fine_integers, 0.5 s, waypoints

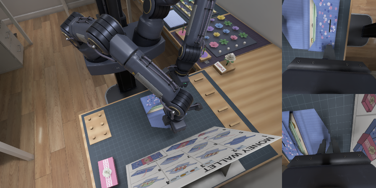R 569 40 21, -7 0 -100, 100 -5 -7, 20. L 401 129 32, -1 -26 -97, -100 4 0, 0. Base. Camera 799 -152 694, -54 16 -82, 38 92 -7
56896,4038,2092,-22375,-21259,777,2000,40143,12870,3210,20360,-21213,2726,0,0,0,0

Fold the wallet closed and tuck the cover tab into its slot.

56780,4168,1159,-22546,-21223,773,2000,40024,12851,2363,20358,-21200,2649,0,5,6,3
